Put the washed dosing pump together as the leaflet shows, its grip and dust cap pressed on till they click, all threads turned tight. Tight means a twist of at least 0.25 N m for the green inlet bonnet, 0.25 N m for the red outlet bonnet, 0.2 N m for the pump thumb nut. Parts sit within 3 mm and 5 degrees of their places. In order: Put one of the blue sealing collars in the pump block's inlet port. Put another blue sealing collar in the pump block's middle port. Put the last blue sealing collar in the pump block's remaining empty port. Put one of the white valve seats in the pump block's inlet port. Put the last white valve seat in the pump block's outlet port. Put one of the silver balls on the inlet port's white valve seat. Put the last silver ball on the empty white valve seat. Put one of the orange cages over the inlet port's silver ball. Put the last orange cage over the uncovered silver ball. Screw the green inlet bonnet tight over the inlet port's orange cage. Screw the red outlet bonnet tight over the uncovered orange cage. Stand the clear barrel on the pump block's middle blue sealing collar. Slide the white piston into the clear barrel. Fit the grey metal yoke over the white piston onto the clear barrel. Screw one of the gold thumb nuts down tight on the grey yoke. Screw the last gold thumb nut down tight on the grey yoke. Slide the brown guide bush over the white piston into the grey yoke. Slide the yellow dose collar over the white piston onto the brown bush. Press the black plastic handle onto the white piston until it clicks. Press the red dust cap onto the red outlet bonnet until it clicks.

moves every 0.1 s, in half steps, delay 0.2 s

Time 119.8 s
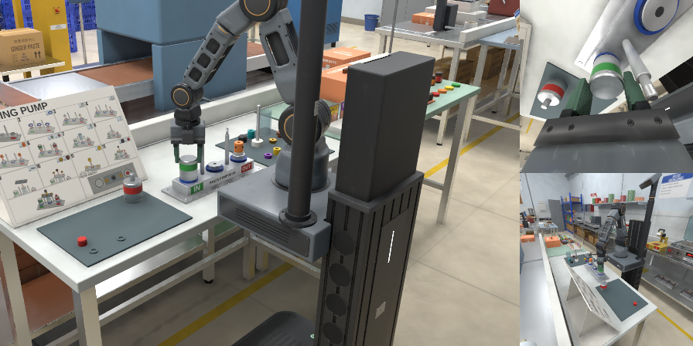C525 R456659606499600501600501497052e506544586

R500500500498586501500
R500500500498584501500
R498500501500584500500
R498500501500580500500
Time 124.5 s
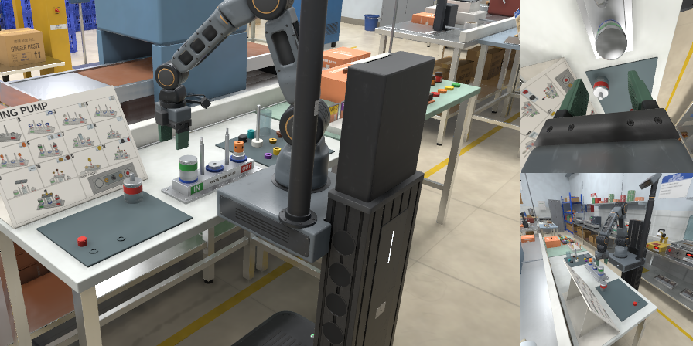C525 R445645601499600500581501442064e508542582

R466500484500422500500
R466500484500422500500
R466500484500424500500
R465500482500422500500
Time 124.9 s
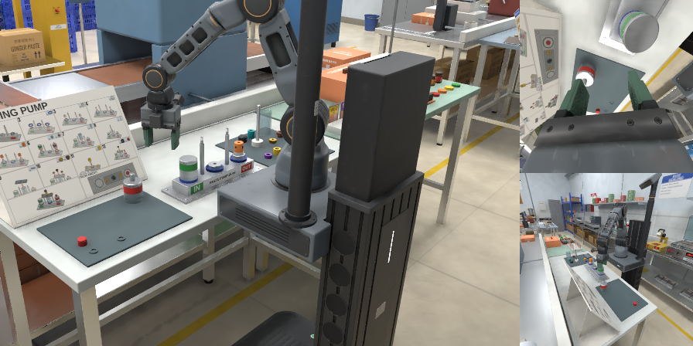C525 R437645597499600500600501496064e503544581

R464500485500422500500
R466500484500424500500
R466500484500424500500
R466500484500424500500
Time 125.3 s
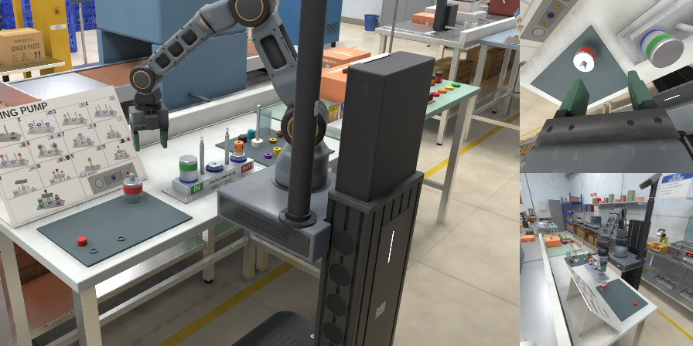C525 R430645593499600500585500552064e498547581

R466502484500424500500
R467508485500426500500
R471528487500436500500
R477548488500448500500
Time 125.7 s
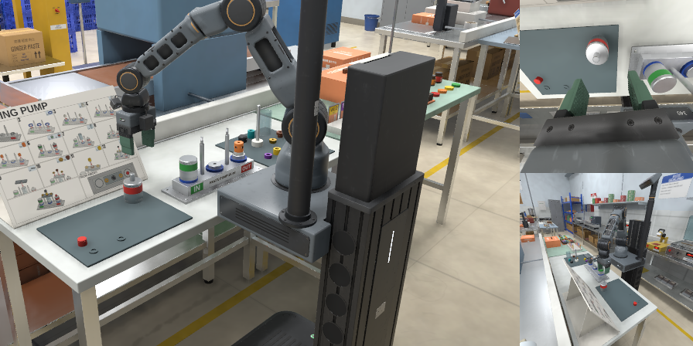C525 R422646590500600500544500590064e493550580

R486550493500470500500
R493538498500486500500
R500518500
R500506500
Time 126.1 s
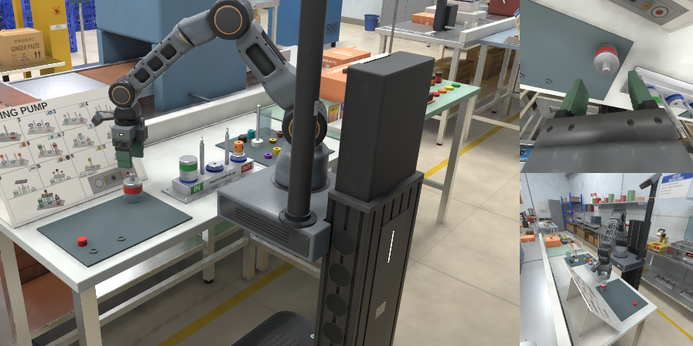C525 R419655588500600500520500598064e486554580

hold
hold
hold
R503514500
R503530500
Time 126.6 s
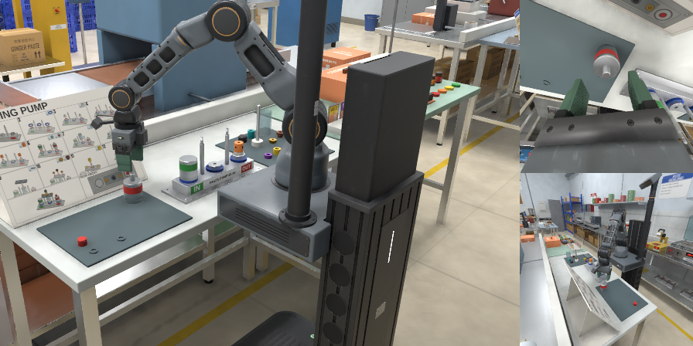C525 R419656588500600500519500598064e485555580

R500548500
R500556500500500503500
R500550500
R500536500500500500500
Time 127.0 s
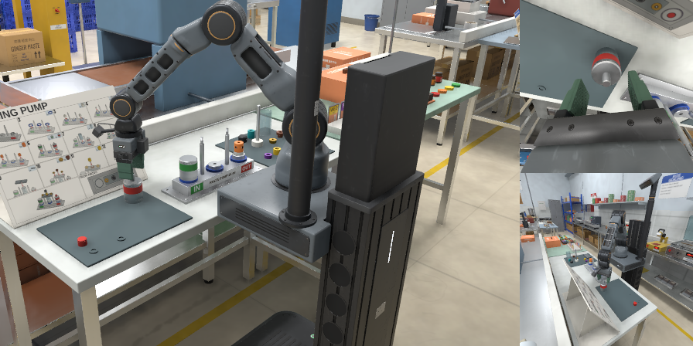C525 R419665588500600500519500598064e481558580

R500520500
hold
hold
R500498500500500500476
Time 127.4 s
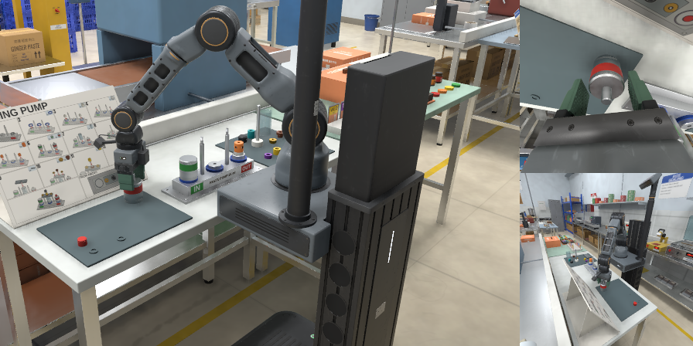C525 R419670588500600500519500598064e479561581

hold
hold
hold
hold
hold
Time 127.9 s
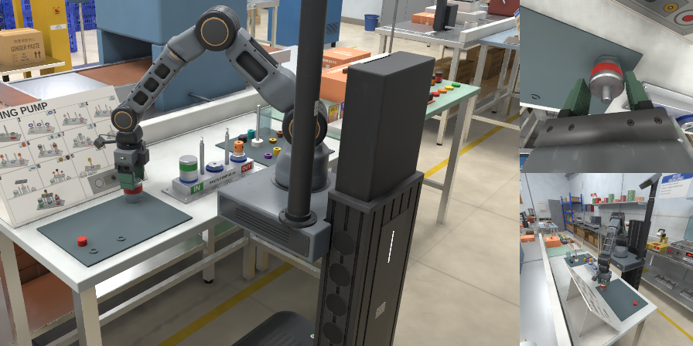C525 R419670588500600500519500598051e479561581

hold
hold
R501482502
R503460503500498500500
R515426511500486500500
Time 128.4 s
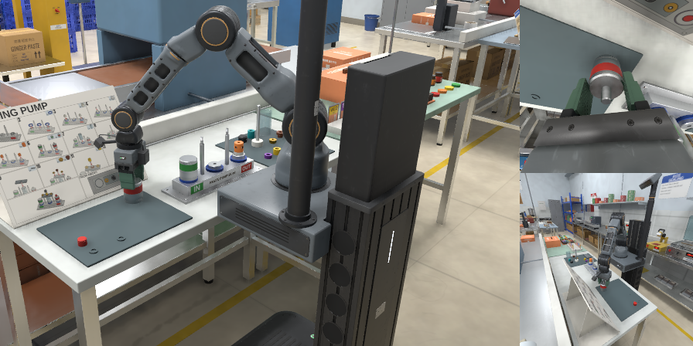C525 R419668588500600500519500598051e480560581

R530400524500472500500
R550388539500454500500
R564394549500440500500
R571396555500434500500
